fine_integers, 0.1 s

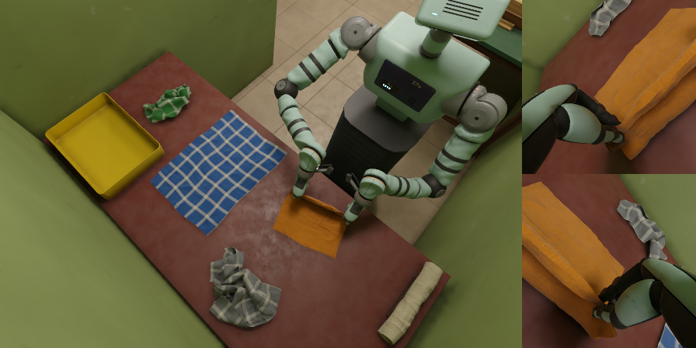R 522 -49 64, -8 -2 -100, 96 25 -8, 0, tips 13 31 104, 18 43 106, 3 39 104. L 469 138 65, -7 -3 -100, -96 -25 8, 0, tips 12 -33 106, 19 -42 106, 4 -41 106. Base. Camera 927 111 1178, -30 -27 -91, -68 73 1
52221,-4882,6443,-18909,-24459,1004,0,1316,3084,10428,1807,4333,10582,292,3944,10441,46893,13836,6500,24334,-18802,-676,0,1181,-3331,10592,1880,-4229,10560,369,-4077,10559,0,0,0

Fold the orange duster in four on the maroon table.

54287,-4459,6790,-18691,-24416,1283,0,1813,6672,8325,1525,1779,9062,487,2865,9763,48781,14432,6851,24259,-18568,-924,0,1819,-7583,8139,1361,-1520,8957,455,-2820,9831,12,-3,-1
